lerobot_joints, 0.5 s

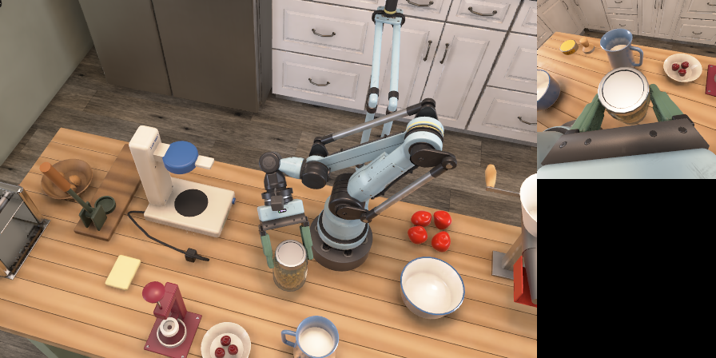R joints 0 -27 130 48 113 71, 96 146 139, -39 68 -62, 87 49 0, 77. Camera -14 669 1132, 17 -58 -80, -96 -27 -1
{"j1.pos": -0.2, "j2.pos": -26.9, "j3.pos": 129.9, "j4.pos": 47.6, "j5.pos": 112.6, "j6.pos": 70.8, "grip.pos": 82}

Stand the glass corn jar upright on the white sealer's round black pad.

{"j1.pos": 18.7, "j2.pos": -9.6, "j3.pos": 139.5, "j4.pos": 48.4, "j5.pos": 110.2, "j6.pos": 73.1, "grip.pos": 72}
